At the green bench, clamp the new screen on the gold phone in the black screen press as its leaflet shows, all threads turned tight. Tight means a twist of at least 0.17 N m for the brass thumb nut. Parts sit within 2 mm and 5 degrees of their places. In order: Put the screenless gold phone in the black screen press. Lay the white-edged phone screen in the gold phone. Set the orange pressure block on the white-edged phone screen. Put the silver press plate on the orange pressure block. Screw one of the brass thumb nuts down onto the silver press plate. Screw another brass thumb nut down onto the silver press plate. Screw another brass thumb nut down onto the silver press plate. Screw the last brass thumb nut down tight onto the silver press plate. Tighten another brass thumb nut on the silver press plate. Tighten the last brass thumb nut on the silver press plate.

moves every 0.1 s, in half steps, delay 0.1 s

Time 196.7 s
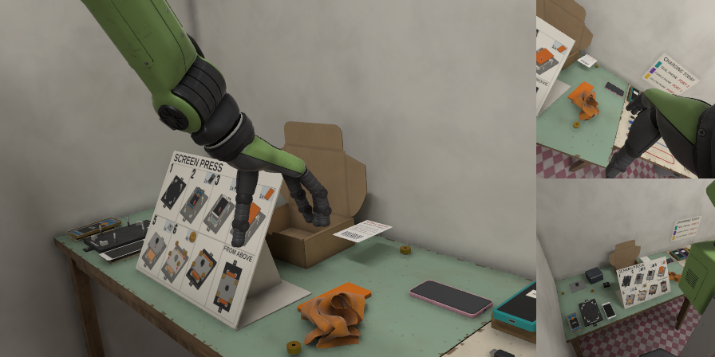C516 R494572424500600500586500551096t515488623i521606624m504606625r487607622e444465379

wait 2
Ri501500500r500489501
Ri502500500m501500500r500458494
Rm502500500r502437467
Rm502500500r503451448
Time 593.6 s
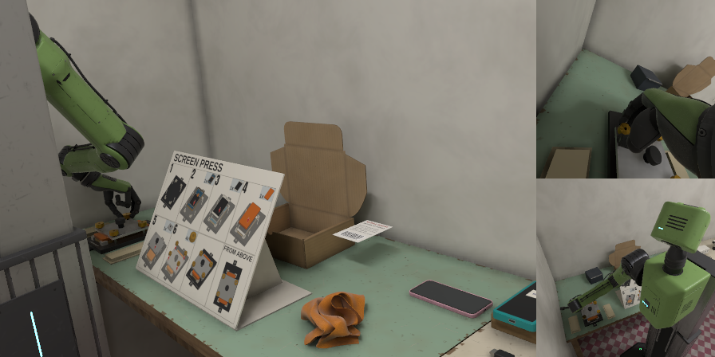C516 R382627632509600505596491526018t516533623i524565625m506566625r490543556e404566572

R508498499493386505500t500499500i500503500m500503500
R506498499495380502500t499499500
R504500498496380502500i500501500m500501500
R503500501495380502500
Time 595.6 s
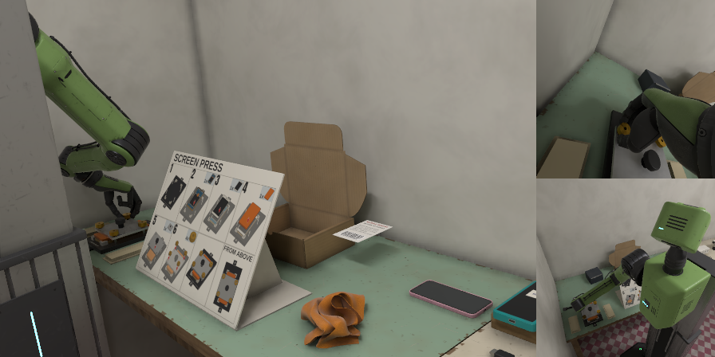C516 R382627632508600504594491532018t515533623i524565626m506565626r490541557e408564570

R509496500495392504500t500497501i500501500m500500499
R506498499497382503500t500497500i500503500m500502500
R502500499496380502500i500502500
R500500500494380501500
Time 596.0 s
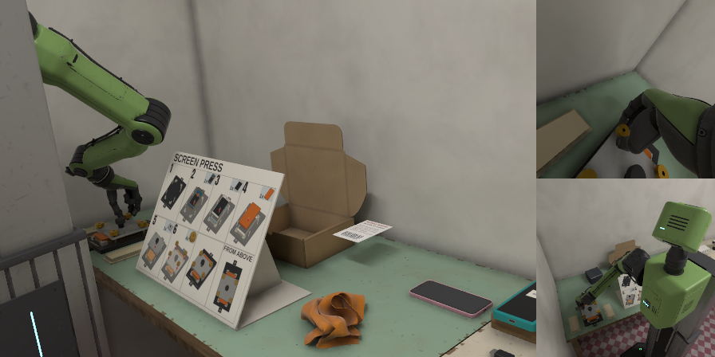C516 R383626631502600505549495587024t515528624i524567625m506566625r490540559e423552568

R500500500491380500500i500499500
R500502500489382500500t500503501i500497501m500496500r500500508
R499504503491382500500i499496501
R501500502498396501500t500502500i499498500m500498500r500500505
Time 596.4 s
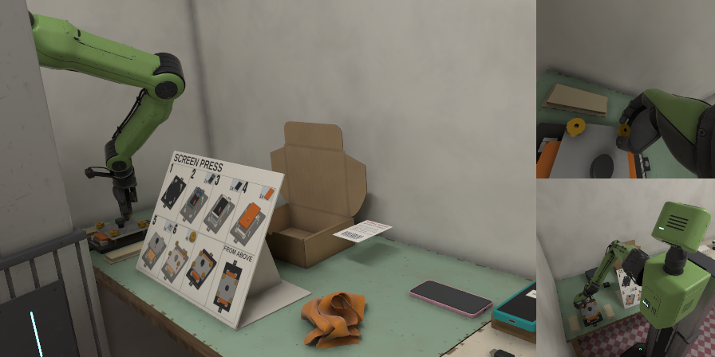C516 R383627631501600499469501595022t515529624i524566626m506565626r490540563e434529578

R501500502498474501500t501510497i499496498m500496498r500500499
R502496499500560500500t501515495i499495498m500494497r500500497
R501496497505608502500t500510497i500497499m500497498r500500497
R499496498510618502500t501510497i500497499m500496499r500500497
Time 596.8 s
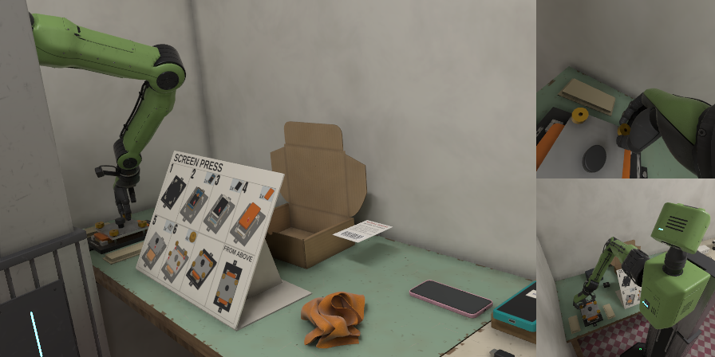C516 R383627632501600498466502594018t515531624i523564625m506564625r490540563e434524583

R499498498512620501500i499496498m500496498r500500497
R497498499508618499500t501512496i499494498m500494498r500500497
R498498501505618498500r500500497
R498498501503618497500t502514496i499492498m500493498r500501497
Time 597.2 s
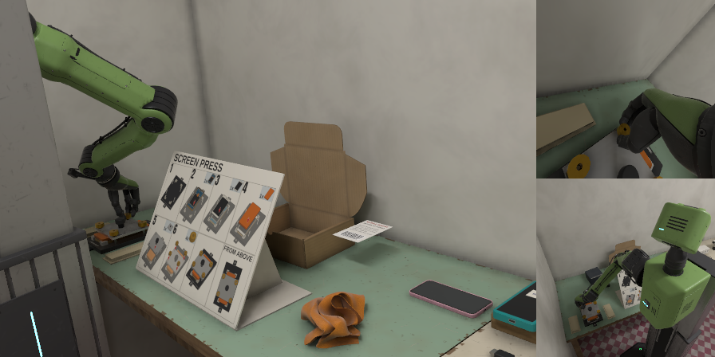C516 R383627631501600505548495587017t515532624i524564625m506564625r490540560e429546570

R498496501504618494500
R498498501506610493500m500492497r500501498
R498498501506570493500t502512496r500501499
R500496500503528497500t502511497m500492497
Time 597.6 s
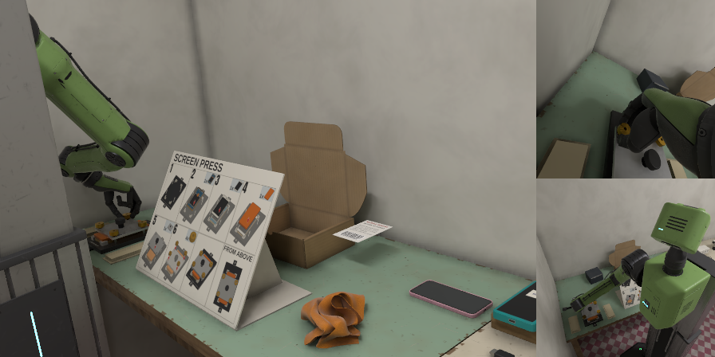C516 R382627632509600505596491527017t515533623i524564625m506564625r490541557e407565571

Rt502509498i498492498r499502499
Rt502508498m500492497
R502498499498492501500t501506498i499495498m500495498r500501500
R504500500495452504500t500502499i500498499m500498499r501499501
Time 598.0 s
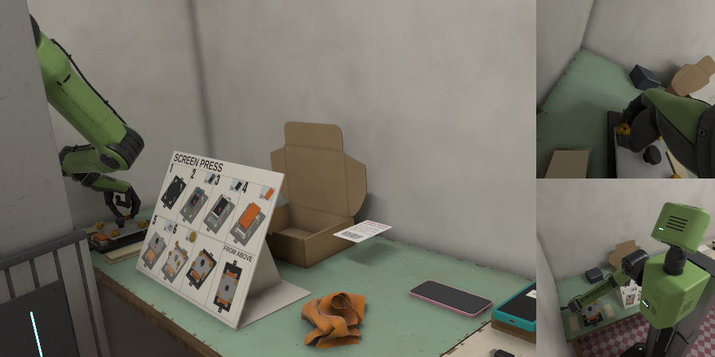C516 R382627631509599505597490522018t515532624i524565625m506564625r489543556e403566572

R506500499493410505500t499500500i500501500m500501500
R506500499493386505500t499498500i500502500m500502500
R504500500495382504500t500498500i500503500m500503500
R503502501495380502500
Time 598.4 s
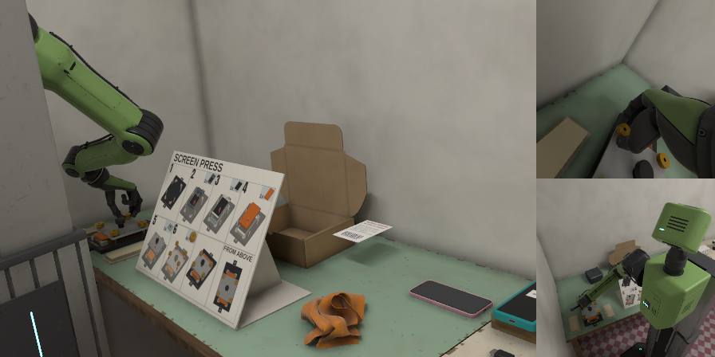C516 R383627631504600504567494574022t515530624i524567625m506566625r490542557e418558568

R502502499495380502500i500499500
R502500499492380501500i500499500
R500500500490380498500t500499500i500497500m500496500r500498510
R501502502493380499500t500501500i499500500m500498500r500498509
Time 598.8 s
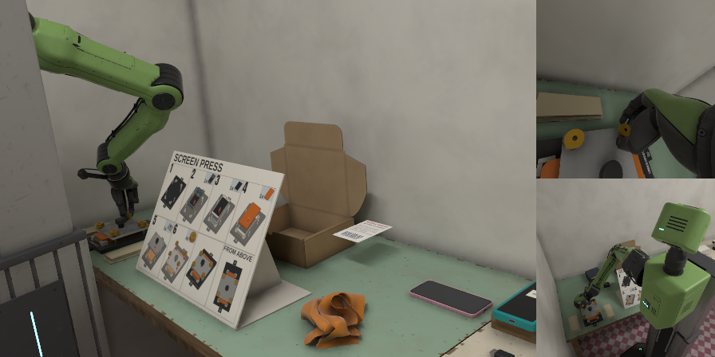C516 R383627631500600501489499599024t515529624i524567625m506568625r490542557e434534575

R503500501498396501500t501512497i499495499m500494498r499499505
R503498501501474502500t502523492i498490497m499490495r499501498
R502498499500560500500t502527490i498488496m499488494r500500497
R500496500503608501500t501525491r500500497
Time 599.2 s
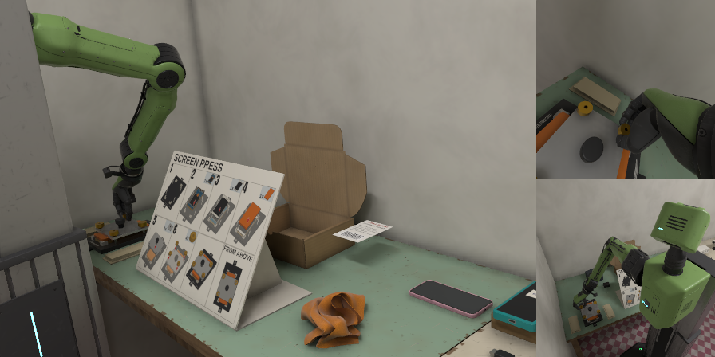C516 R383627631501600499449501586017t516532623i523563624m506564624r490541563e434523583

R500498500507618501500m500489496r500500497
R500498500509620500500t501521492i499489497
R500498500508618499500t501519493i499491497m500491497r500501497
R500498500505618496500t500517494i499492498m500492497
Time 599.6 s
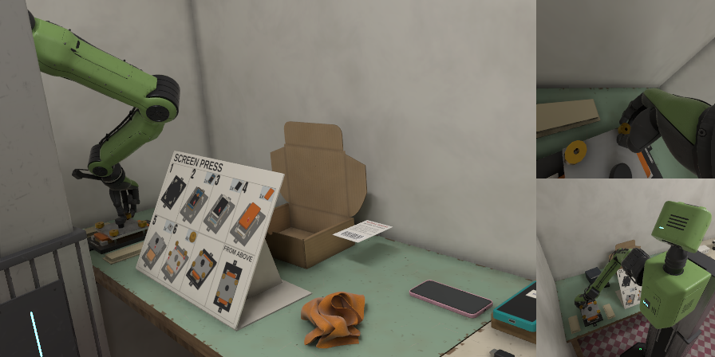C516 R382627631500600503529497596016t516533623i524564625m506564625r490541560e431540571

R501498502505618496500t500514495i499493498r500501497
R501498502506618493500t500512496i499494498m500493497
R502498499505602491500t501509498i499495499m500495498
R504496498500524496500t501503499i500499499m500498499r500500501
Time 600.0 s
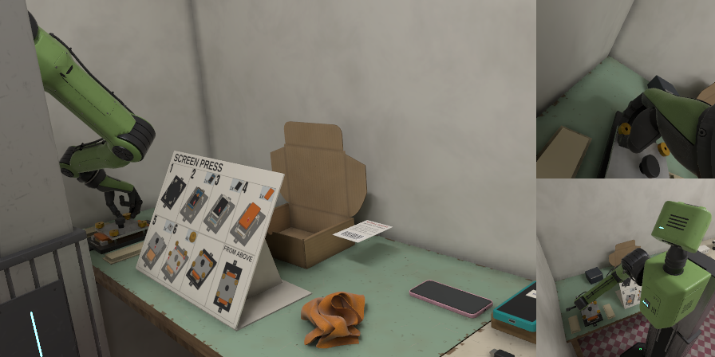C516 R382627632506600504593492536017t514533623i524565625m506566625r490542556e407564570

R507494497496440502500t501499500i500501500m500499500
R510494498495390502500t501497501i500501500m500500499
R508496499496380502500t500498500i500502500m500502500
R504500500496380502500i500501500m500502500
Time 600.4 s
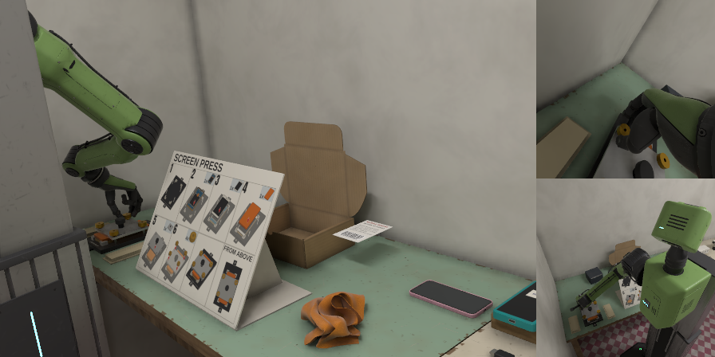C516 R383626632503600504559495581023t516529624i524566625m506567625r490542558e423553568

R500500500495380502500t499501499i500499500m500500501
R500500500491380500500t499502499m500499500
R502500499488380499500t499499500i500497500m501496500r500498509
R502502499493378499500t500502500i499499500m501498499r500498508
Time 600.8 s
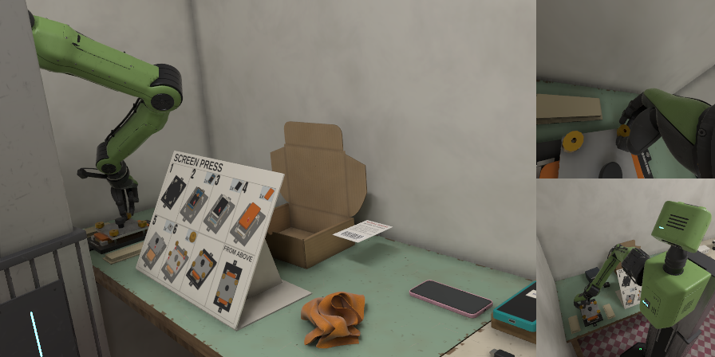C516 R383627632501600501490499599023t516529624i524566625m506567625r490542558e433535574

R502500499496394500500t501513497i499495499m500494498r500499504
R500500500498472501500t502525491i498489496m499489495r500501498
R499498498500558500500t502528489i498486495m499487494r500500497
R499496498505608502500t501525490i498489496m500490496r500500497
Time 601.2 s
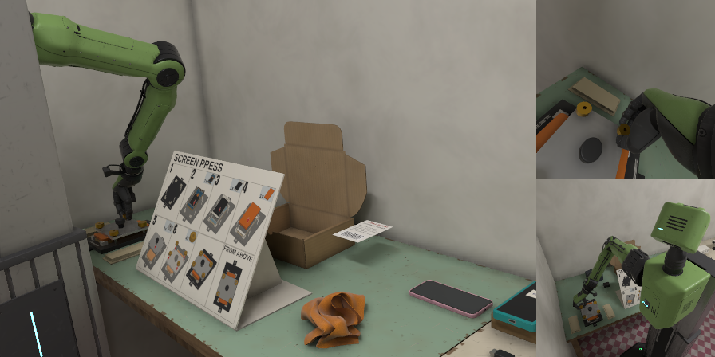C516 R383627632501600498449502586017t516531623i523563624m506562624r490541563e434522584

R499496498510618502500t502524491r500500497
R499498498511618500500t502521493i499490497m500491497
R499498498508618499500t502519494i499491498m500492497r500501497
R498498501505618498500t502516495i499492498m500493497
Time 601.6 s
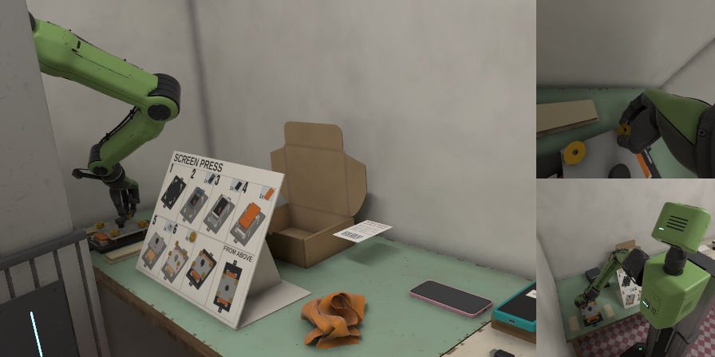C516 R383627631500600504529496596016t515532623i524563625m506564625r490541560e432540572

R499498503503618497500t502513496i498494498m500494497r500501497
R501498502504618494500t502510497i499495498m500495498r500501498
R500498500506610493500t502508498
R499498498506570493500i499494498m500493498r500501499
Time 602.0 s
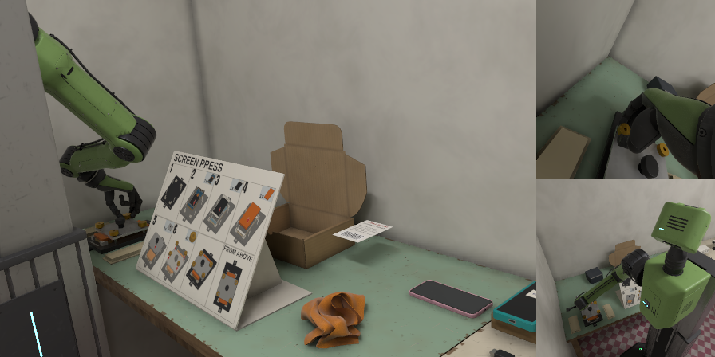C516 R382627632506600505590492542017t515533623i524565625m506565625r490542556e412562569

R502496499503528497500t502510497i498492498m500492497
R504496498t502510497i498490497m499490496
hold
R504498498497490499500t501508498i499493498m500493497
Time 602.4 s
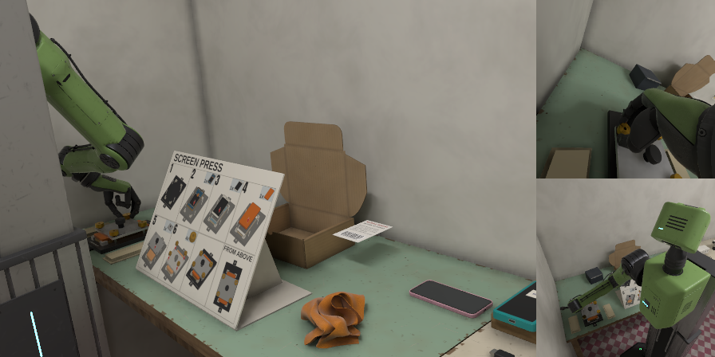C516 R382627632509599505597490522017t516533623i524565625m506565625r490543556e403566572

R506496499495452502500t500503499i499498499m501498499
R506496499493410505500t499499500i500501500m501501500
R506496499495386504500t499498500i500502500m500503500
R504498500495382504500
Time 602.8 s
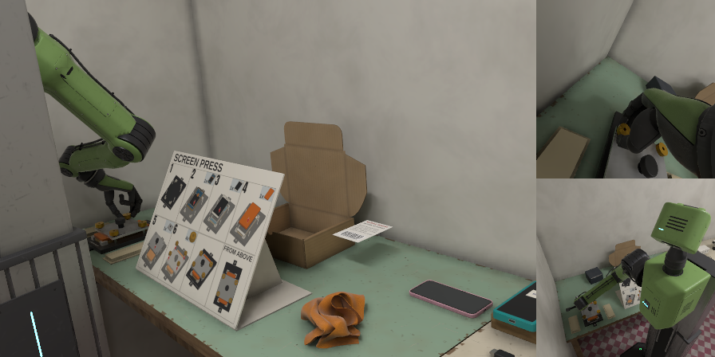C516 R382626631505600504580493559020t516531624i524566625m507566625r490543556e412562569

R504500500496380502500m500501500
R503500501494380501500
R502500499489380500500
R501502502488380499500t499499500i500496500m500496500r500497510
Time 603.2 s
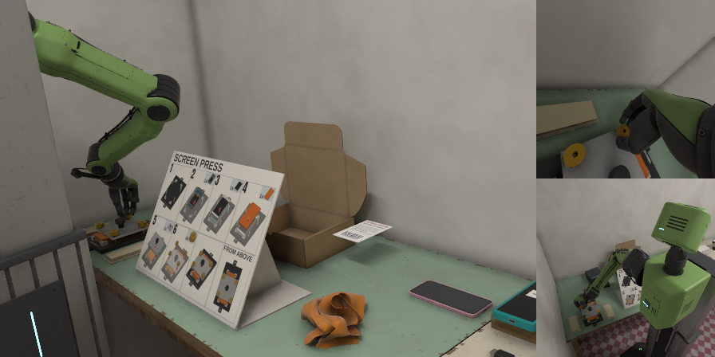C516 R383626632501600503510497599024t515529624i524567625m507568625r490543556e431540572

R501504502491380500500t500503500i500498500m500498500
R501500502496396502500t501513497i499494498m499494498r500499506
R503498501500474500500t502524492i498490497m499490496r500501498
R503498501502558499500t502525491i498490497m499489495r500500497
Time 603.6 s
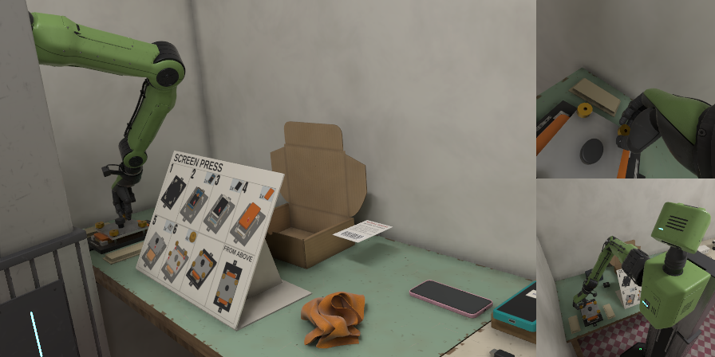C516 R383627631501600499440502580018t516531624i523563624m506565625r490540564e434522584

R502496499504608500500t501524491i499490497r500500497
R502496499510618502500t501521492i499491497m500490496r500500497
R500498500511620500500t500518493i499491497m500491496
R501498502508618499500t499516495i498493498m500492497r500501497
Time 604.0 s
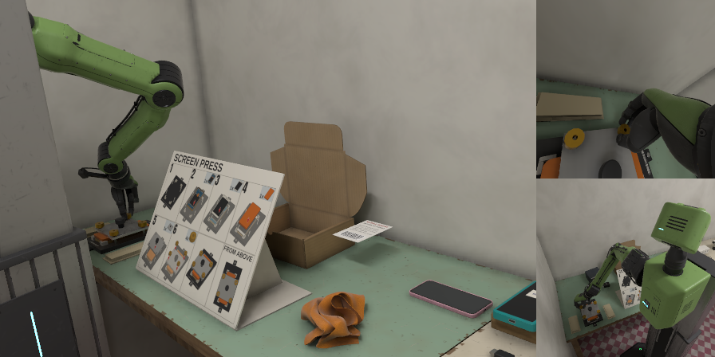C516 R382627631500600502508498600016t516532624i524563625m506564625r490541560e434533576

R500498500505618498500t499514496m500494498r500501497
R500498500503618497500t500513496i499495498
R502498499504616494500t501511497r500501498
R502498499505600491500t501507498i499496499m500495498r500501499
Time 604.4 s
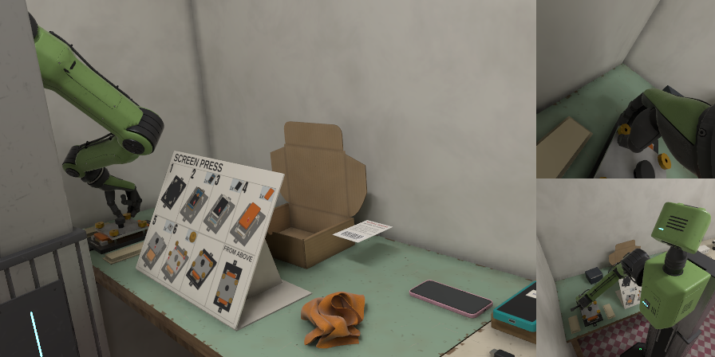C516 R382627632504600505580494560017t514533623i524564625m506566625r490542557e418558568

R504498498500524496500t500502500i499498500m500498500r500500501
R507498497496440502500t500499500i499500500m500501500
R509498496495392504500t500497500i500501499m500501499
R507500497495382502500t500498500i500502500
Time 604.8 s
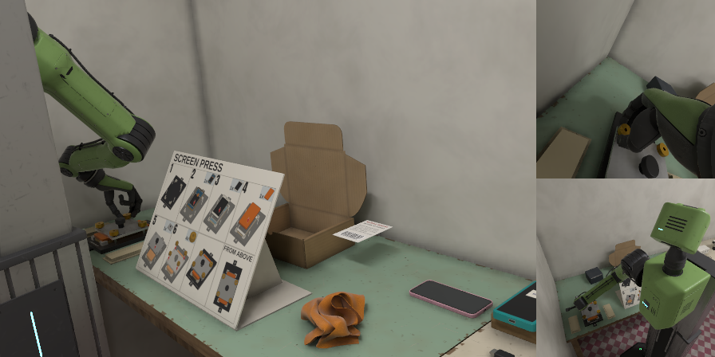C516 R382627632505600505580493559020t515531624i524565625m506567625r490542557e412562569

R504502500495380502500m500501500
R503502501494380501500i500500501m500499500
R502500499491380500500i500499500
R500500500488380499500t500499500i500496500m501497500r500498509
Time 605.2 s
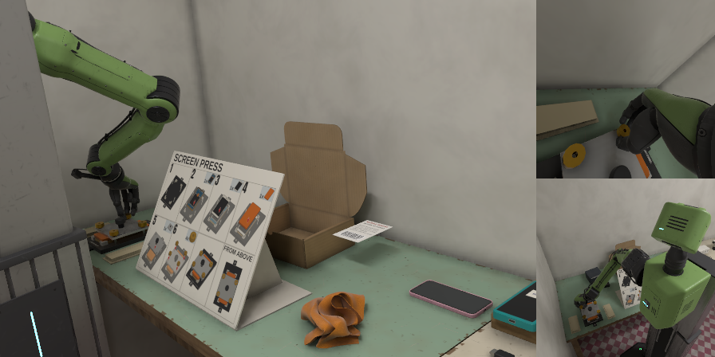C516 R383627632501600503511497599024t515528624i524567626m506567625r490542557e431541572

R500502500493380499500t500499500m501496500
R502500499498394501500t500502500i500499500m501500500
R502500499498472501500t501513497i499495498m500496498r500501500
R502498499500558500500t502522494i499491497m499492497r500500497
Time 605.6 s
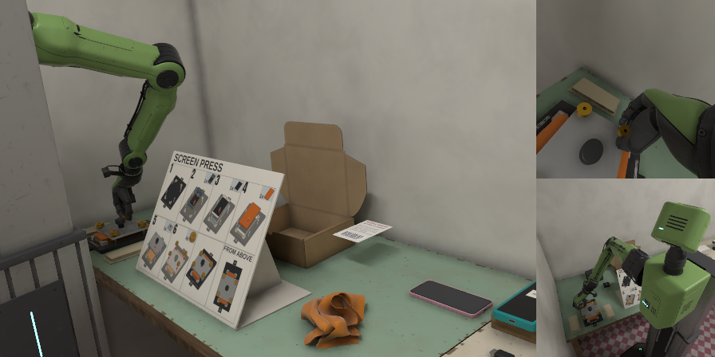C516 R383627632501600500440501580021t515529624i524564625m507565625r490540566e434523583

R499498498503608501500t502522493i498489497m499491497r500500497
R499496498508618503500r500500497
R500498500509618500500t502517494i498490497m500493497r500500497
R500498500507618497500t502514496i499493498m500495498r500500497
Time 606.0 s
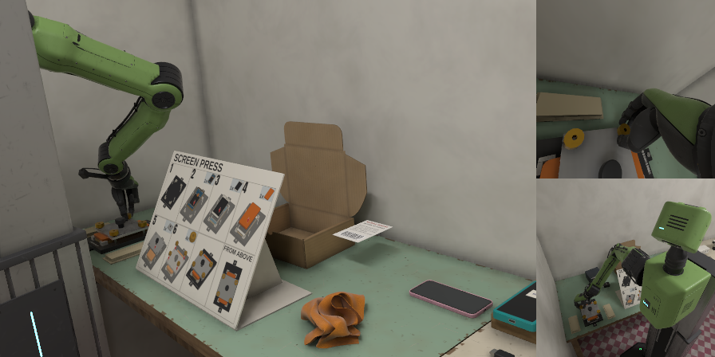C516 R383627631499600502509498600017t514532624i524563625m506564625r490540562e434534575

R498498501505618496500t502511497i499495498m500496499r500501497
R498498501505616496500t502509498m500497499r500501497
R500498500506616493500t502507498i499496499m500497499r500501497
R500498500508608492500t502505499r500501498
